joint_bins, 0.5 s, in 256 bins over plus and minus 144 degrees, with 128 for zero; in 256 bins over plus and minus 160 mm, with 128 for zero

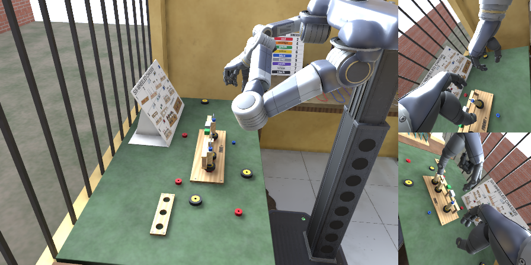R joints 95 85 -101 128 81 -47 -2, 360 -247 245, 0 0 -100, 82 58 0, 34, tips 15 22 124, 24 71 125, 6 72 126, -10 41 66, -22 39 60. L joints 7 64 -73 110 40 -86 45, 380 -107 287, 3 -4 -100, -71 70 -5, 70, tips 15 -4 125, 24 -88 126, 6 -89 125, -10 -40 66, -21 -39 60. Torso joints 680. Base. Camera 423 1048 776, 8 -84 -53, -99 -10 1

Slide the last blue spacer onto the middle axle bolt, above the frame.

121 123 123 122 133 129 109 91 128 128 128 128 128 128 128 128 128 128 128 128 128 128 128 137 128 131 129 132 128 122 186 128 128 128 128 128 128 128 128 128 128 128 128 128 128 128 128 128 128 128
